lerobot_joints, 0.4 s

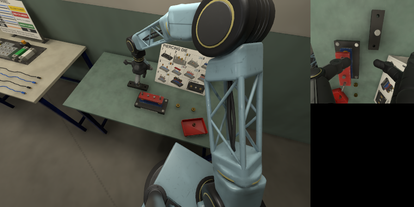R joints -43 40 23 90 -18 53 57, 438 622 161, -1 0 -100, 97 26 -1, 57, tips 0 -41 165, 30 123 158, 0 39 167, -30 120 161. Torso joints 486. Camera -3 240 821, 43 27 -86, 53 -85 0
{"j1.pos": -42.9, "j2.pos": 40.2, "j3.pos": 23.1, "j4.pos": 90.5, "j5.pos": -18.2, "j6.pos": 53.4, "j7.pos": 57.3, "grip.pos": 37, "thumb_x.pos": 0.0, "thumb_y.pos": -40.7, "thumb_z.pos": 164.7, "index_x.pos": 30.3, "index_y.pos": 123.5, "index_z.pos": 158.1, "middle_x.pos": 0.0, "middle_y.pos": 39.5, "middle_z.pos": 166.8, "ring_x.pos": -30.3, "ring_y.pos": 120.5, "ring_z.pos": 160.8, "t1.pos": 485.5}

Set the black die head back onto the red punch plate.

{"j1.pos": -46.1, "j2.pos": 49.1, "j3.pos": 21.1, "j4.pos": 81.1, "j5.pos": -19.8, "j6.pos": 53.3, "j7.pos": 57.5, "grip.pos": 37, "thumb_x.pos": 0.0, "thumb_y.pos": -40.3, "thumb_z.pos": 163.9, "index_x.pos": 30.3, "index_y.pos": 126.0, "index_z.pos": 155.4, "middle_x.pos": 0.0, "middle_y.pos": 40.0, "middle_z.pos": 166.9, "ring_x.pos": -30.3, "ring_y.pos": 125.3, "ring_z.pos": 156.9, "t1.pos": 485.5}
